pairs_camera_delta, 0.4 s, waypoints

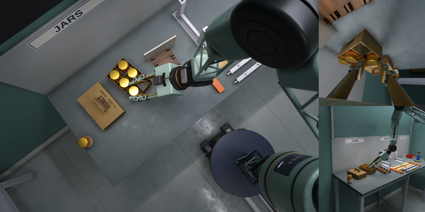R -109 -70 1010, -74 13 66, 8 99 -10, 50. Camera 1104, 0 -10 -99

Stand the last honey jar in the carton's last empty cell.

position x=-2 y=+0 z=-22 grip=+12
